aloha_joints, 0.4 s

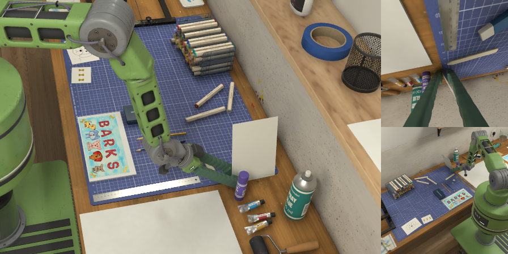R joints 113 75 91 -33 -38 15, -128 -743 27, 4 -77 -64, 100 0 7, 16. Torso joints 104. Camera -1094 -233 1306, 66 -24 -71, -27 -96 8
[1.972, 1.317, 1.587, -0.578, -0.668, 0.261, 0.11, 0.104]

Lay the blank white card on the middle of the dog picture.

[1.971, 1.318, 1.584, -0.578, -0.667, 0.262, 0.00, 0.104]
